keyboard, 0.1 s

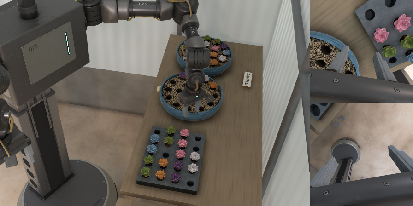R -352 804 588, 0 100 0, -64 0 -77, 110. L 176 1159 1179, 0 100 0, -84 0 -55, 52. Base. Camera 1289, 1 69 73, 100 -2 0

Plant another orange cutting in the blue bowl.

L> a12 f1 s21
